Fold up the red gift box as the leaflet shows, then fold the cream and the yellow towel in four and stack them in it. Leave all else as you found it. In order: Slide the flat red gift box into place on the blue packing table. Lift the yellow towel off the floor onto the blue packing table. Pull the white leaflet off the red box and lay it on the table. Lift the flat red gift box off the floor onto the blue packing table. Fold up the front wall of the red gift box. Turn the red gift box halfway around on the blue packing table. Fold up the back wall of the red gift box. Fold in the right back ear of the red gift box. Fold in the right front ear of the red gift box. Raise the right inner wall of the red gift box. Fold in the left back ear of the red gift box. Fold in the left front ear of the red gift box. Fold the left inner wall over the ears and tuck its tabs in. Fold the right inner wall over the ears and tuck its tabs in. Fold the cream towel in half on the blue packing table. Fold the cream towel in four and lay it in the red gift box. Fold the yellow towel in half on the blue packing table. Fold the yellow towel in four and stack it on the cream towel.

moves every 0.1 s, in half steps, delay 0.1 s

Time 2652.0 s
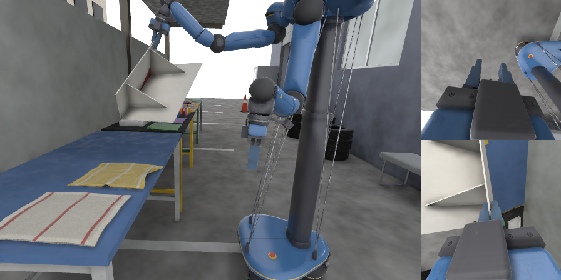C516 R424464561466594501406466504007e507453580 L535566412493599493520509598041e584522481

hold
hold
hold
R503496501516456499500
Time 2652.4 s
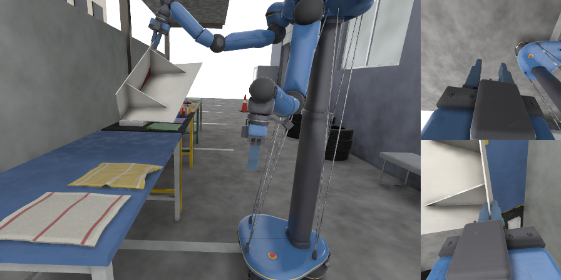C516 R424464561466594501406466504007e507453580 L535566412493599493520509598041e584522481

R503496501531412500500
R500496500536398501500
R500496500531414504500
R502498499504488502500
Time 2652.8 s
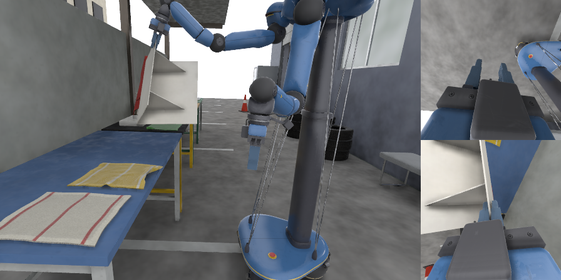C516 R424464561467594501418472450007e507452580 L535566412493599493520509598041e584522481

R503498498475564502500
R503496501465598501500
R502496503471588499500
R503494501496516498500
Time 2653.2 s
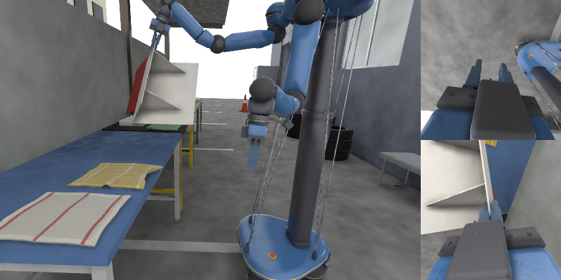C516 R424465561465594500407466486007e508453580 L535566412493599493520509598041e584522481

R503496501523436499500
R503496501538400500500
R500496500533410503500
R502496499504484502500
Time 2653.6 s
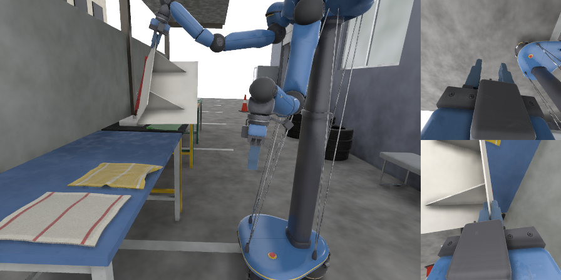C516 R424464561467594502423474443007e507453580 L535566412493599493520509598041e584522481

R503498501475564502500
R503498501463600502500
R503498501471590499500
R503496501499514498500
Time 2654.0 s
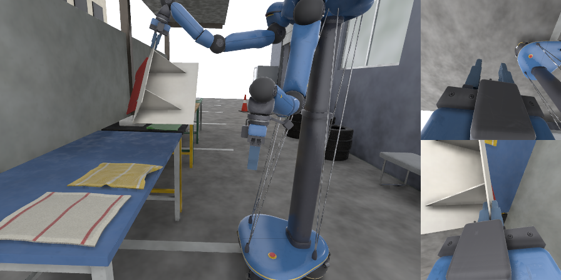C516 R424465561465594500407466486007e508454580 L535566412493599493520509598041e584522481

R503494501525434498500
R503496501537400498500
R500496500530410502500
R500498500502486503500
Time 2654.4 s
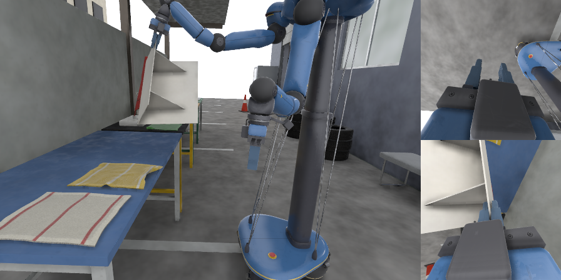C516 R424464561467594502423474442007e507453580 L535566412493599493520509598041e584522481

R501496502475566502500
R503496501465600501500
R503496501471588499500
R503496498497512499500
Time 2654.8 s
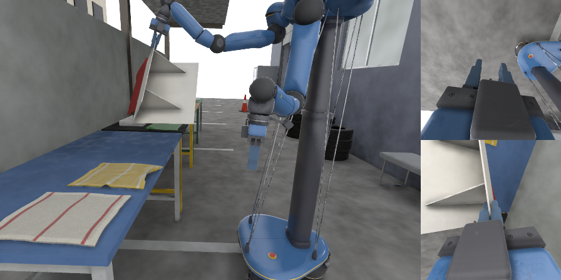C516 R424464561466594501407466486007e507453580 L535566412493599493520509598041e584522481

R502496499523434499500
R503498501538400500500
R501496502530412502500
R503496501504488502500
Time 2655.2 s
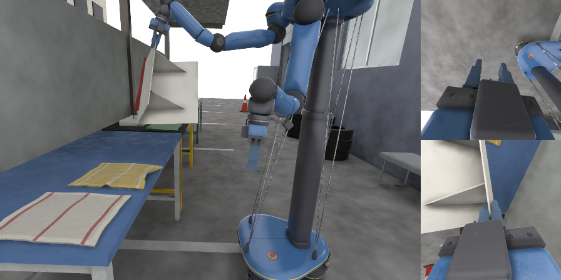C516 R424464561466594502423473442007e508453580 L535566412493599493520509598041e584522481

R501496502475564502500
R502496499465598501500
R503496501470588498500
R503496501497514499500
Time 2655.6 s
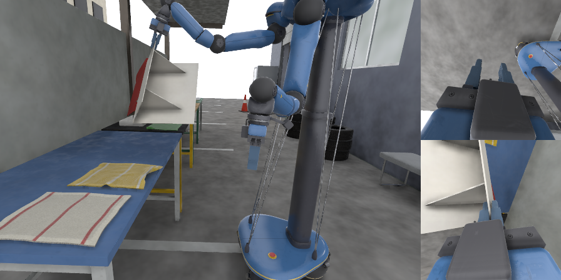C516 R424464561466594501407466486007e507453580 L535566412493599493520509598041e584522481

R503498501524436501500
R503496501538400500500
R500494500533404500500
R500496500519442500500
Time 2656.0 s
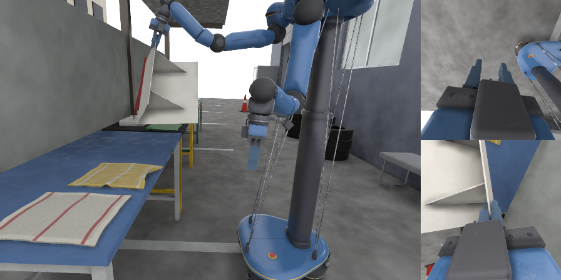C516 R424464561466594502424474441007e507453580 L535566412493599493520509598041e584522481

R503498501
hold
R503496501501502502500
hold
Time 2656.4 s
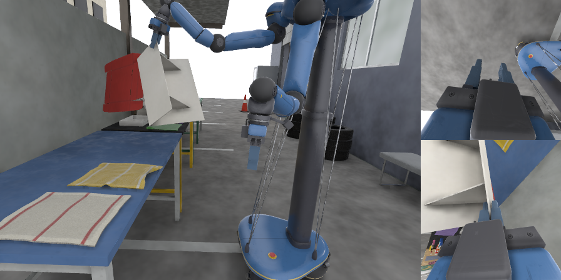C516 R424464561467594501434477429007e507453580 L535566412493599493520509598041e584522481

R502496499501498502500
hold
hold
hold
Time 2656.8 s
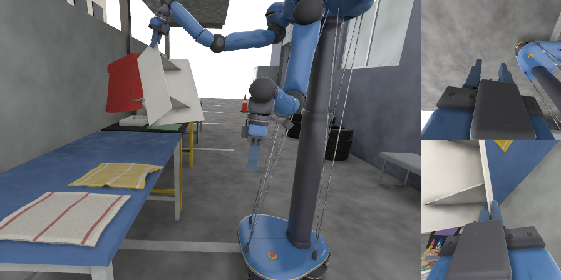C516 R424464561466594501434477428007e507453580 L535566412493599493520509598041e584522481

hold
hold
hold
hold
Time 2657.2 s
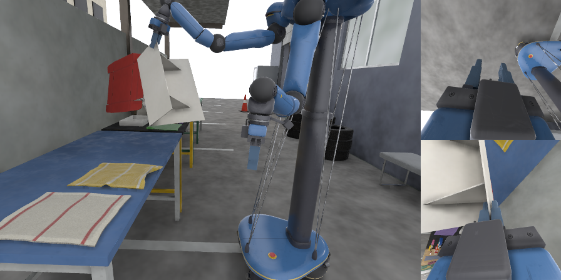C516 R424464561466594501434477428007e507453580 L535566412493599493520509598041e584522481

hold
hold
hold
hold
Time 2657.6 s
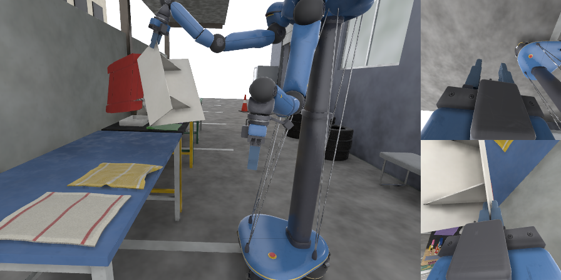C516 R424464561466594501434477428007e507453580 L535566412493599493520509598041e584522481

hold
hold
hold
hold
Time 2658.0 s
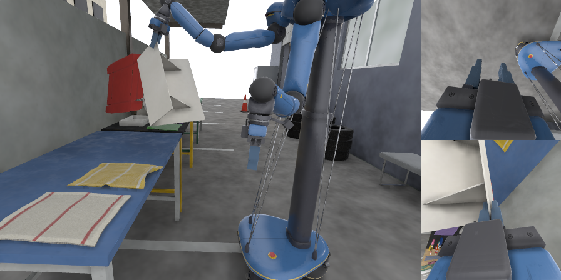C516 R424464561466594501434477428007e507453580 L535566412493599493520509598041e584522481

hold
hold
hold
hold
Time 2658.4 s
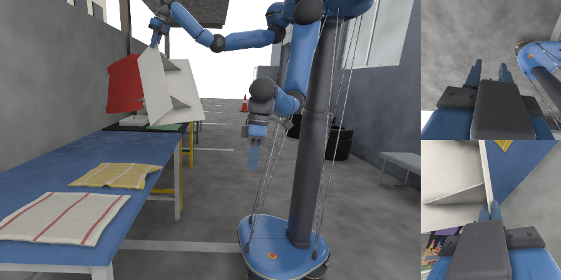C516 R424464561466594501434477428007e507453580 L535566412493599493520509598041e584522481

hold
hold
hold
hold
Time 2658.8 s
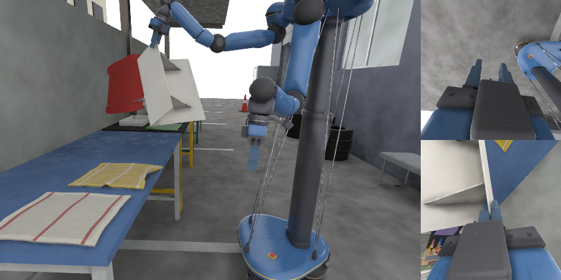C516 R424464561466594501434477429007e507453580 L535566412493599493520509598041e584522481

hold
hold
hold
hold
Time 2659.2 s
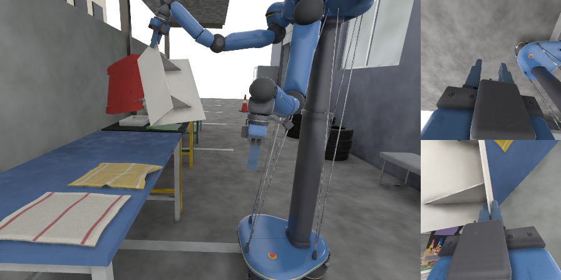C516 R424464561466594501434477428007e507453580 L535566412493599493520509598041e584522481

hold
hold
hold
hold
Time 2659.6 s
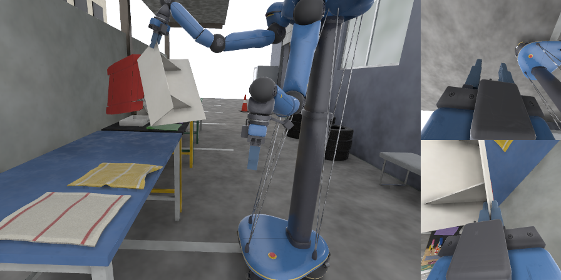C516 R424464561466594501434477428007e507453580 L535566412493599493520509598041e584522481

hold
hold
hold
hold
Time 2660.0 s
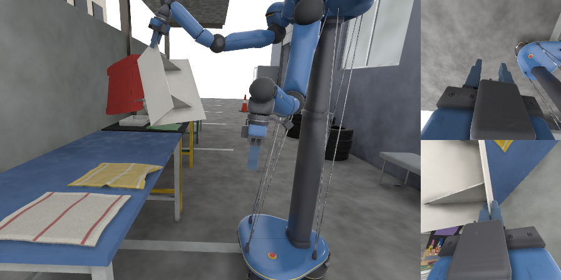C516 R424464561466594501434477428007e507453580 L535566412493599493520509598041e584522481

hold
hold
hold
hold
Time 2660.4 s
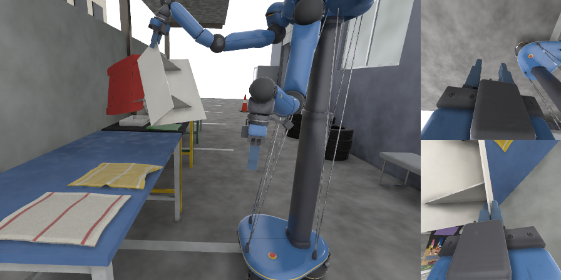C516 R424464561466594501434477428007e507453580 L535566412493599493520509598041e584522481

hold
hold
hold
hold
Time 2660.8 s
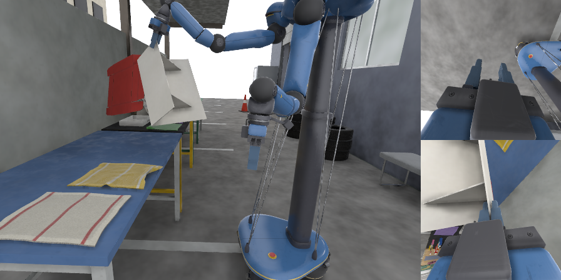C516 R424464561466594501434477428007e507453580 L535566412493599493520509598041e584522481

hold
hold
hold
hold
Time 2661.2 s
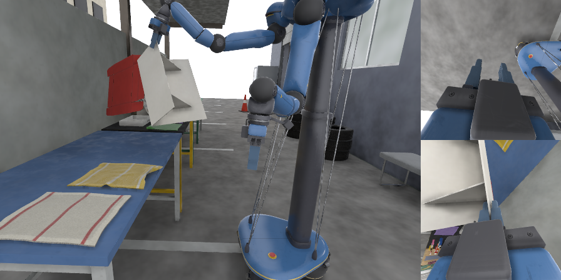C516 R424464561466594501434477428007e507453580 L535566412493599493520509598041e584522481

hold
hold
hold
hold
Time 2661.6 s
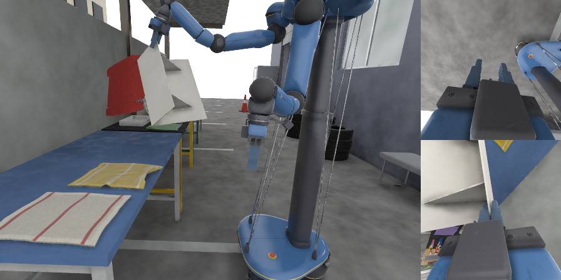C516 R424464561466594501434477428007e507453580 L535566412493599493520509598041e584522481

hold
hold
hold
hold
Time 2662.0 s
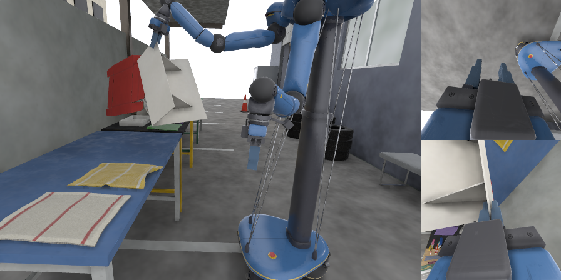C516 R424464561466594501434477428007e507453580 L535566412493599493520509598041e584522481

hold
hold
hold
hold
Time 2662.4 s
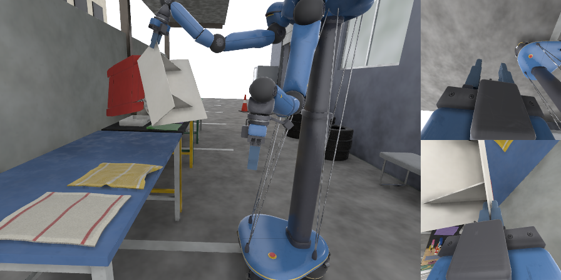C516 R424464561466594501434477428007e507453580 L535566412493599493520509598041e584522481

hold
hold
hold
hold
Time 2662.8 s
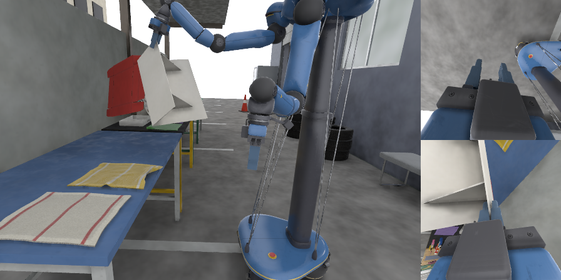C516 R424464561466594501434477428007e507453580 L535566412493599493520509598041e584522481

hold
hold
hold
hold
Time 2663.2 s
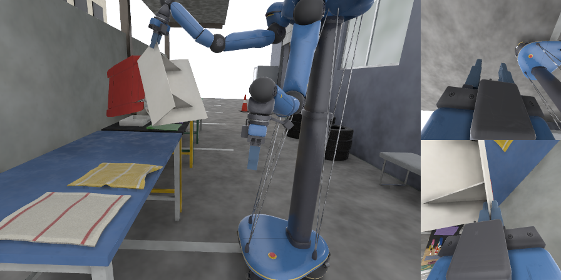C516 R424464561466594501434477428007e507453580 L535566412493599493520509598041e584522481

hold
hold
hold
hold
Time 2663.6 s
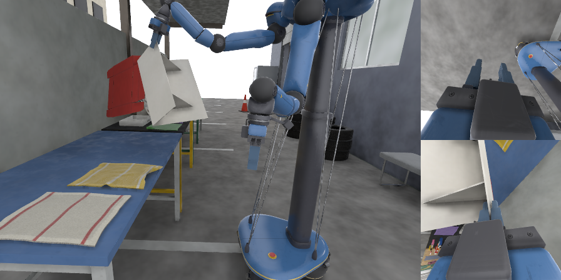C516 R424464561466594501434477428007e507453580 L535566412493599493520509598041e584522481

hold
hold
hold
R500494504501502502500
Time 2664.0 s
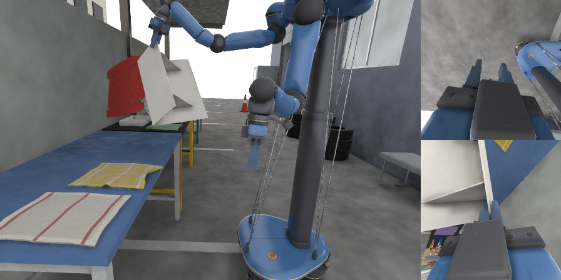C516 R424464561466594501434477428007e507453580 L535566412493599493520509598041e584522481

R500490507502504503500
R499486510504506507500
R499482513505508508500
R499478517506510510500
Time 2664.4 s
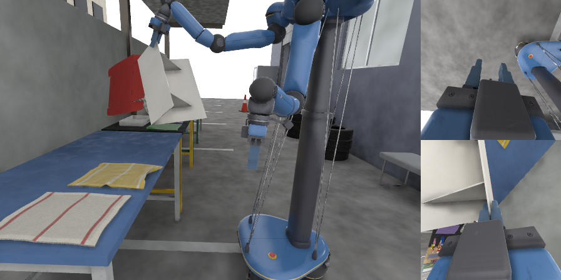C516 R423463562463593504432476430007e508454580 L535566412493599493520509598041e584522481

R497474521506514510500
R497474521506514510500
R496474519507512512500
R496474519507512512500
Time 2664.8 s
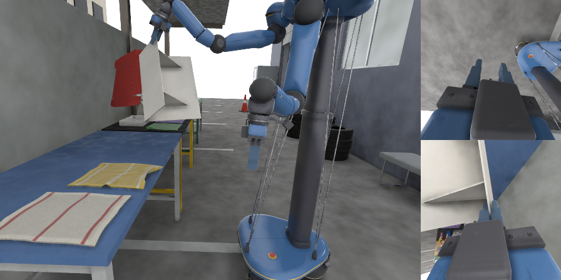C516 R422458567457589512428474436007e508454579 L535566412493599493520509598041e584522481

R497472521507514512500
R497472521507512512500
R497474521507514512500
R497474521509514514500
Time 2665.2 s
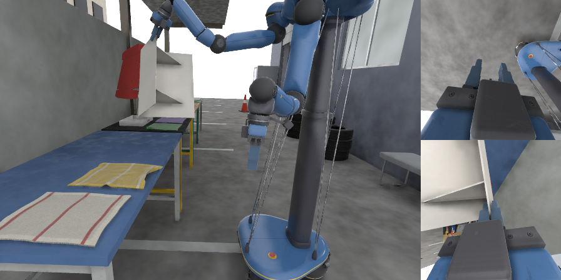C516 R421453571452585520424471441007e508454578 L535566412493599493520509598041e584522481

R497474521510512512500
R497476518508512509500
R498480515505510508500
R500484512504506507500
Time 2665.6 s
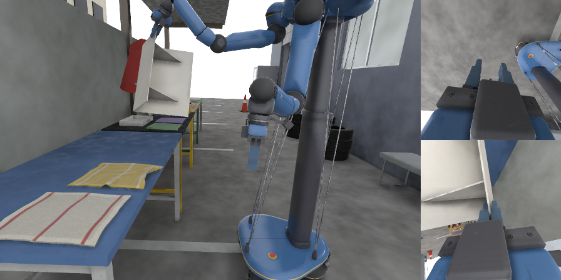C516 R420448576447579531421468448007e508453577 L535566412493599493520509598041e584522481

R501488509503504505500
hold
R501496502504502502500
hold
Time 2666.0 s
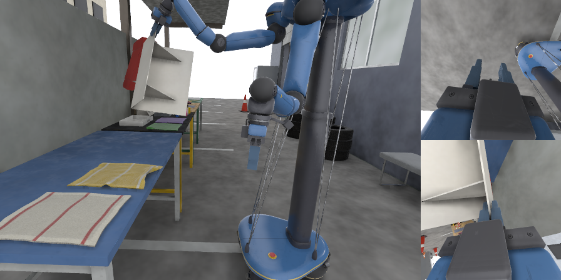C516 R419447577446577533421466450007e508453577 L535566412493599493520509598041e584522481

hold
R503496501501500502500
R503496501
hold
